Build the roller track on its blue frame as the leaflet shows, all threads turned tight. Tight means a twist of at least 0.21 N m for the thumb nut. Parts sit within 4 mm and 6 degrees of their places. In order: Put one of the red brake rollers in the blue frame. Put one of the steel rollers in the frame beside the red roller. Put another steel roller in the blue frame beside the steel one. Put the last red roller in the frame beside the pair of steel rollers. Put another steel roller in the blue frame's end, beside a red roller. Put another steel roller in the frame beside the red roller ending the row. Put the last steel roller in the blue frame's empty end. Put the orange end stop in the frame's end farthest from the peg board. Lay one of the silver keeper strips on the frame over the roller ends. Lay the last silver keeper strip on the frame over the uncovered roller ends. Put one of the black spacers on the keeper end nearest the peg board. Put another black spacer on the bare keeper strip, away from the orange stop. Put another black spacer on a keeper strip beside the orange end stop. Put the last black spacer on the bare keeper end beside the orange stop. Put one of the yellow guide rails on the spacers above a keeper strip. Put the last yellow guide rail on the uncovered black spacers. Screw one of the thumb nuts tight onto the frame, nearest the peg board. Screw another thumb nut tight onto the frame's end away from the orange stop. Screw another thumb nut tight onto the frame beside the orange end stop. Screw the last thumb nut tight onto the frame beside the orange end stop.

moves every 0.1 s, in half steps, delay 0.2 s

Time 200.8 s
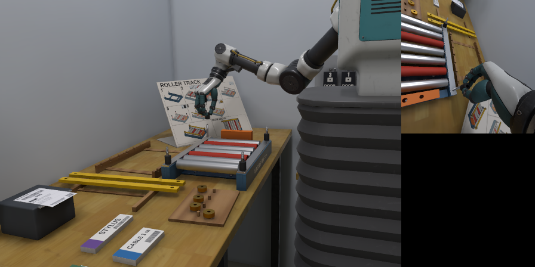C514 R505559586500600500415500448010t515535623i524559625m505560625r490543556l478542551e581525548

R497524490500498500500
R497520490
hold
hold
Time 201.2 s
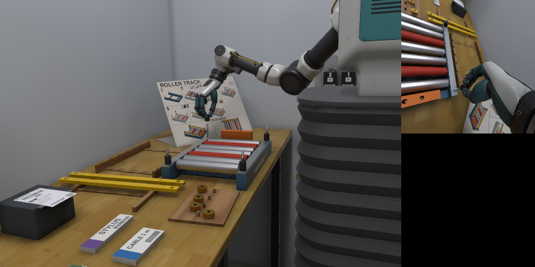C514 R504562585500600500415500447010t515535623i524559625m505560625r490543556l478542551e581525547

hold
R503502497
R500508497
R500510497
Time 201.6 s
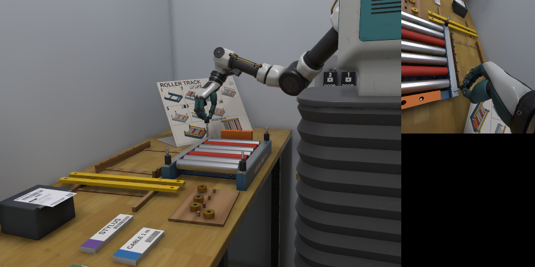C514 R504563585500600500415500447010t515535623i524559625m505560625r490543556l478542551e580526547

R500506497
hold
R502500496t502516494m500492496
hold
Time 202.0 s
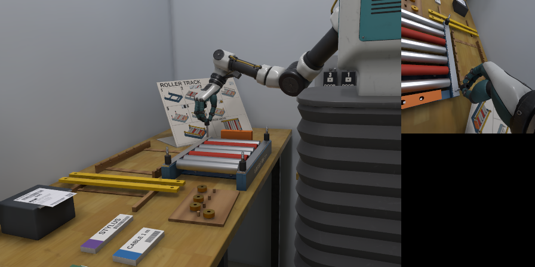C514 R504566585500600500415500447010t515535623i524559625m505560625r490543556l478542551e580526546

hold
hold
R502500499
R502506499
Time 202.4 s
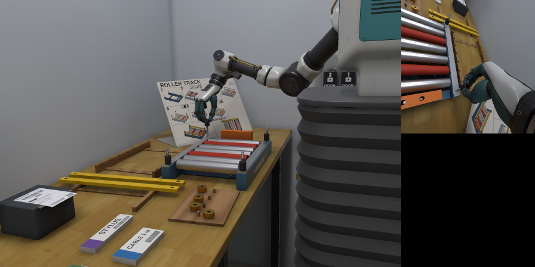C514 R504566585500600500415500447010t515534623i524559625m505560624r490543556l478542551e580526546

R502512499
R500514497
R500512497
R500506497
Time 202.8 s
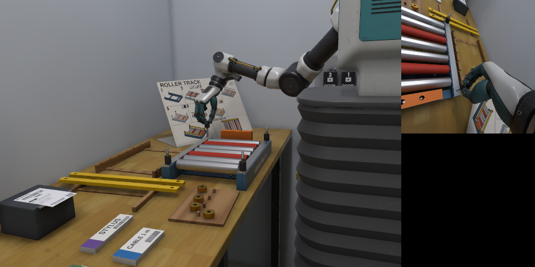C514 R504568585500600500415500447010t515534623i524559625m505560624r490543556l478542551e580526546

R502500499500500500500
hold
hold
hold
R502504496
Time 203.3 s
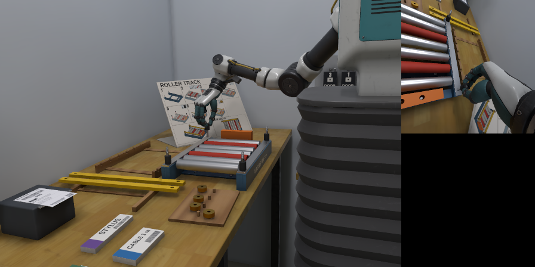C514 R504570585500600500415500447010t515534623i524559625m505560624r490543556l478542551e580527546

R502514496
R502528496
R502532499
R500524497
R500512497
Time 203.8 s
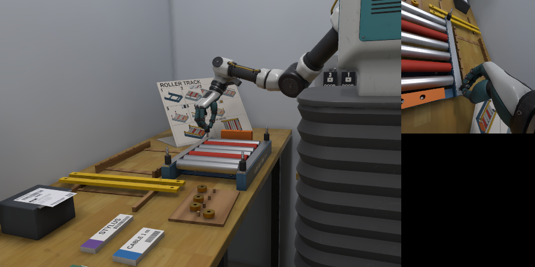C514 R504573585500600500415500447010t515534623i524559625m505560624r490543556l478542551e579527545

hold
hold
hold
Rt500508498i499494498m500496499
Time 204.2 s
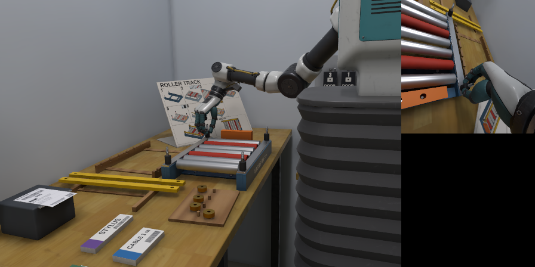C514 R504577585500600500415500447010t515534623i523559625m505560624r490543556l478542551e578527544

Rt500499500i500499500m500499500
Rt500498500i500502500m500502500
Rt500497500i500504500m500504500
Rt500494500i500509500m500508500r500499502l500499501
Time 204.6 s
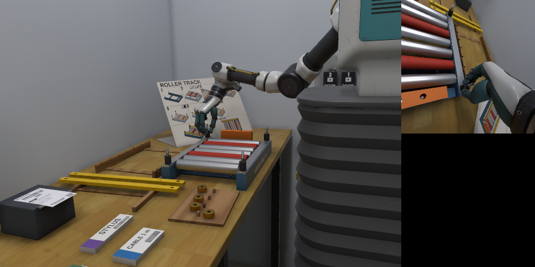C514 R504577585500600500415500447013t515532624i524560625m505560625r490543556l478542551e578527544

Rt500493500i500509500m501509500r501497503l501497503
Rt500495500i500505500m501505500r500498506l500499504
Rr500499504l501499503
R502486499m500499501l501500506
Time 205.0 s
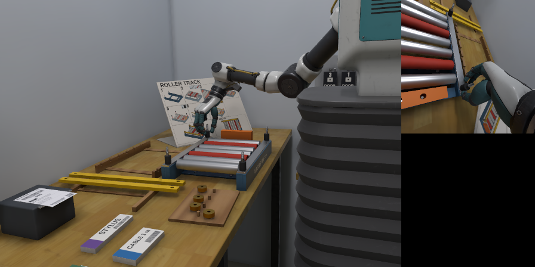C514 R504577585500600500415500447028t515526624i524569625m506569624r490541558l478540553e578527544

R502468499t500500501r500500502
R502444499r500500502
R502426496r500500502l500500501
R507424496498502501500r500500502
